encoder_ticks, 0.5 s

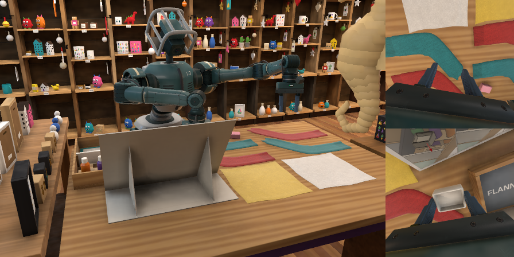R joints 98 30 -98 75 -81 88 67, 553 -171 74, -1 0 -100, -39 -92 0, 64. L joints 101 38 -83 61 -87 97 -11, 602 290 181, 14 -10 -99, -57 -82 0, 56. Torso joints 237. Base. Camera 1496 -788 560, -80 51 -33, 54 84 -1
3166,2388,931,2897,1121,3054,2814,64,3192,2484,1109,2742,1053,3149,1920,56,237,0,0,2048

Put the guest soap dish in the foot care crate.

3243,2542,936,3069,1153,3106,2835,59,3193,2484,1109,2742,1053,3149,1920,56,237,0,0,2048
